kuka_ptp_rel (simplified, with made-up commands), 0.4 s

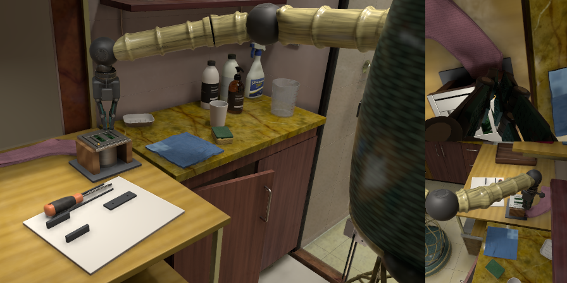R joints 85 17 79 53 92 76 -103, 978 -90 120, 2 -1 -100, -65 -76 -1, 7. Torso joints 819. Base. Camera 61 724 635, 48 -76 -43, -83 -56 6

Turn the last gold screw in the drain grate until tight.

PTP_REL {A1 0.53, A2 0.67, A3 -1.07, A4 1.41, A5 1.10, A6 0.61, A7 43.85}
GRIP(0.0)
